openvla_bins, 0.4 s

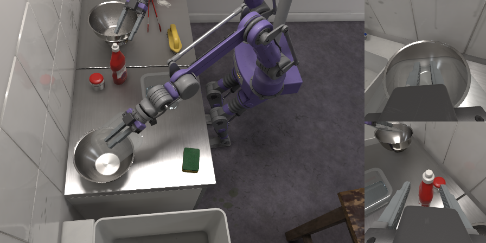R -236 -354 1212, -44 89 12, -87 -45 19, 58. L -256 73 1057, -76 64 16, -55 -74 38, 18. Camera 1129, 8 -50 -86

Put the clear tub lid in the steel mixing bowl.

125 128 128 128 128 128 183 126 131 127 129 128 128 0
